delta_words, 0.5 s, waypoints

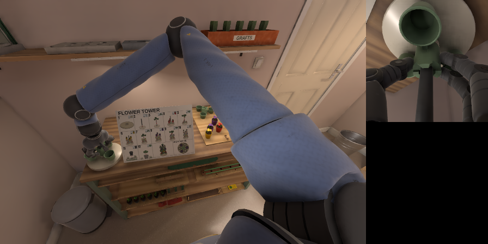R -463 565 457, -34 89 29, -64 1 -77, 41, tips 0 -33 177, 15 30 178, -15 30 178. Base. Head -25 39. Camera 648, 0 63 77, 100 0 0

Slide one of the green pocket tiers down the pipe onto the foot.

R right 0 tipaway 0 open 13t500495500i500505500m500509500 B500500500 E501500
